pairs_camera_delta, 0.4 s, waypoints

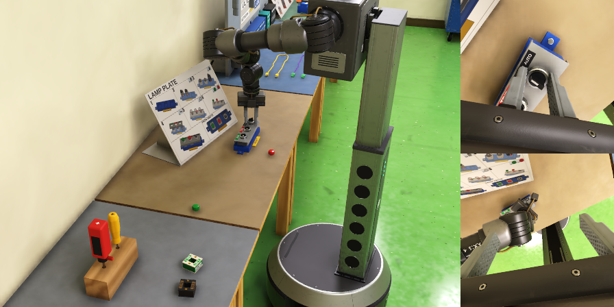R 53 -567 2209, 0 86 52, 53 -44 72, 110. L 86 -140 2345, 1 85 52, 100 -1 1, 29. Base. Camera 1166, 0 -85 -52

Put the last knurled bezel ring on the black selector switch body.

R: position x=+0 y=+0 z=+1 | L: position x=+0 y=+2 z=+1 rotation rx=+0.1 ry=+44.3 rz=+26.8 grip=-28 | base forward=+0 left=+0 turn_left=+0.0
